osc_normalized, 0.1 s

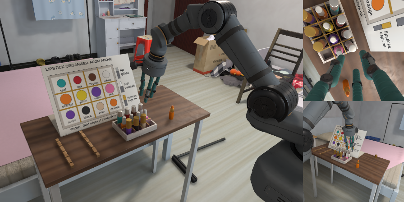R 710 107 898, 23 2 -97, 90 38 22, 39. Base. Camera -10 655 1375, 68 -55 -48, -60 -80 6

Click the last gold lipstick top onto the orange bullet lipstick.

[0.108, -0.095, -0.001, 0.023, -0.097, -0.055, 0.39, 0.000, 0.000, 0.000]
